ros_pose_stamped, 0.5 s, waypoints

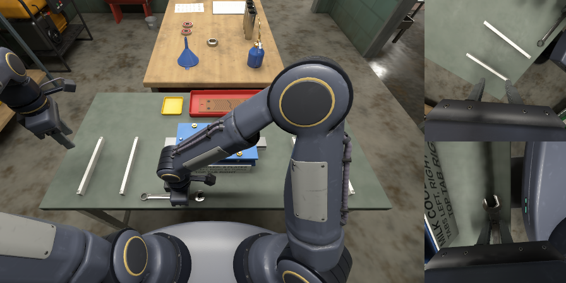R 256 92 832, 0 0 -100, -100 -2 0, 19. L 362 412 1014, 0 0 -100, -87 -49 0, 45. Base. Head 0 55. Camera 44 2 1453, 57 0 -82, 0 -100 0
right_pose: {position: {x: 0.2562, y: 0.0920, z: 0.8321}, orientation: {x: 0.714, y: -0.700, z: 0.000, w: 0.001}}
right_gripper: {position: 0.0191}
left_pose: {position: {x: 0.3619, y: 0.4120, z: 1.0135}, orientation: {x: 0.864, y: -0.503, z: 0.002, w: 0.000}}
left_gripper: {position: 0.0451}
base: {forward: 0.0000, left: 0.0000, turn_left: 0.000}
head: {pan: 0.001, tilt: 0.962}

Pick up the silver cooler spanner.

right_pose: {position: {x: 0.2558, y: 0.0916, z: 0.8683}, orientation: {x: 0.715, y: -0.699, z: 0.000, w: 0.001}}
right_gripper: {position: 0.0000}
left_pose: {position: {x: 0.3619, y: 0.4121, z: 1.0135}, orientation: {x: 0.864, y: -0.503, z: 0.002, w: 0.001}}
base: {forward: -0.0001, left: -0.0002, turn_left: 0.000}
